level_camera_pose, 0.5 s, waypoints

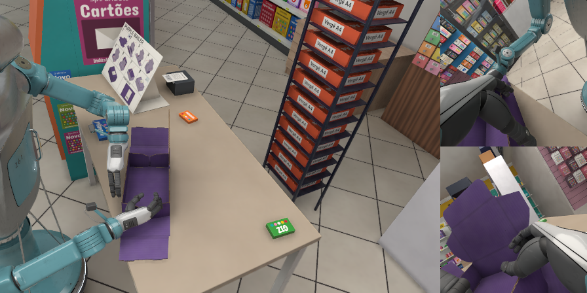R -130 819 688, 16 18 97, 97 -20 -13, 32, tips 16 24 125, 21 71 125, 4 71 126. L -247 826 750, 0 100 0, -20 0 98, 96, tips 15 11 123, 21 -105 124, 4 -106 125. Base. Camera 897, 8 64 76, 99 -13 0
R467705422516518597597480487032t500500500i500500500m500500500 L438706437500600500480500598096t500500500i500500500m500500500 B500500500

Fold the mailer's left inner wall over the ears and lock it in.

R467708423516517597597481487038t491493499m498499499 L437698439500600499479501598068t500482501i500520501m500516500 B500501500
